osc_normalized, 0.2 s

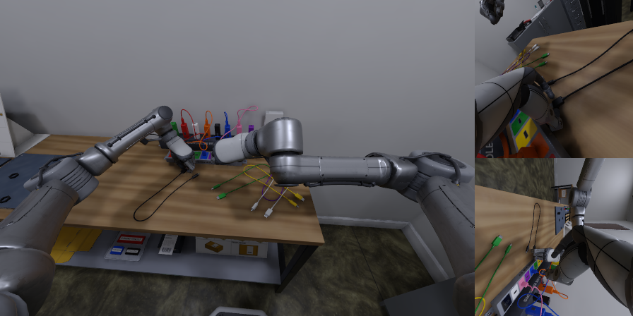R 549 79 186, 70 25 -67, -34 94 0, 15, tips 15 29 134, 17 73 135, 7 47 80, -11 43 71. L 648 273 3, 0 0 -100, 46 89 0, 14, tips 16 -29 122, 18 -72 123, 7 -47 80, -11 -43 71. Base. Head 4 42. Camera 139 7 557, 74 5 -68, 7 -100 0

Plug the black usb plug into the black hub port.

[0.000, 0.000, 0.000, 0.000, 0.000, 0.000, 0.70, 0.000, 0.000, 0.000, 0.000, 0.000, 0.000, 0.000, 0.000, 0.000, 0.000, 0.000, 0.000, 0.000, 0.000, 0.000, 0.000, 0.000, 0.000, 0.79, 0.009, -0.017, 0.000, 0.002, 0.019, -0.001, 0.000, 0.000, 0.000, 0.000, 0.000, 0.000, 0.000, 0.000, 0.000, 0.000, 0.000]
